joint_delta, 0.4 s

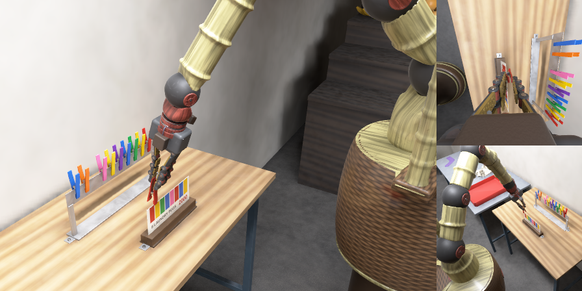R joints -44 42 6 102 -33 17 -28, 537 434 209, 30 6 -95, 93 21 31, 14. Torso joints 396. Camera -226 1058 819, 59 -66 -46, -74 -67 3

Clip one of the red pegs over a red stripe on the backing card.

R503535524467450478549486
